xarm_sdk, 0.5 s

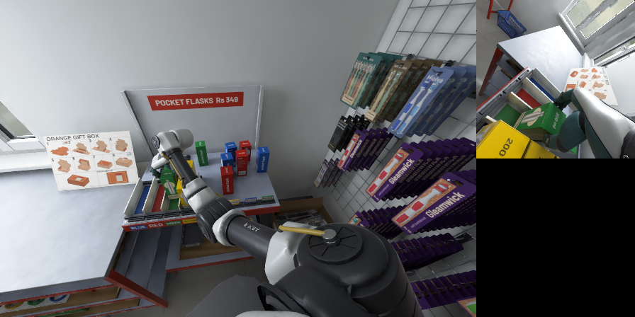R 640 -133 157, 16 -10 -98, 53 85 0, 51, tips 15 13 125, 24 79 126, 7 79 125, -10 42 56, -22 42 51. Base. Head -40 40. Camera 61 -57 674, 58 -49 -65, -64 -77 0
arm.set_servo_cartesian([639.7, -133.2, 157.3, 180.0, 10.8, 148.1])
arm.set_gripper_position(452)
arm.move_thumb(14.8, 12.9, 124.6)
arm.move_index(24.1, 78.7, 125.6)
arm.move_middle(6.7, 79.2, 125.4)
arm.move_ring(-10.0, 42.1, 56.0)
arm.move_little(-21.9, 41.8, 51.0)
base.move(0.0, 0.0, 0.0)
head.move(-40.0, 40.2)

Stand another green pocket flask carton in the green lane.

arm.set_servo_cartesian([640.7, -132.5, 149.3, 179.6, 10.0, 146.4])
arm.set_gripper_position(320)
arm.move_thumb(15.2, 23.6, 123.5)
arm.move_index(23.3, 73.8, 124.4)
arm.move_middle(6.6, 74.0, 124.3)
arm.move_ring(-10.0, 42.7, 56.0)
arm.move_little(-21.5, 41.8, 50.9)
head.move(-39.8, 40.1)
